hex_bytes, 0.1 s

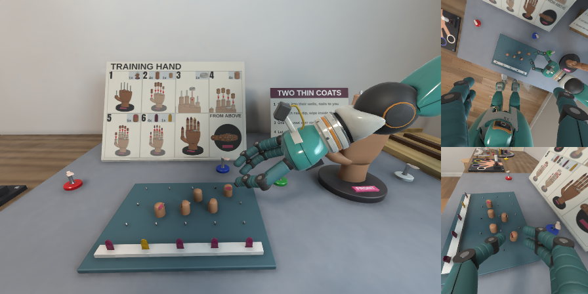R 44 192 311, -79 57 21, 17 -12 98, 28, tips 0 -23 146, 12 22 146, -12 23 147. L -49 -146 239, 0 100 0, 94 0 34, 126, tips 0 75 145, 12 -74 147, -12 -74 147. Base. Head -20 24. Camera 260, 0 41 91, 100 0 0

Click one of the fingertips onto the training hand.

80F8047FF8187227F9C70800800800800800800800800800800800800800800800000800800800800800800800800800800800800800800
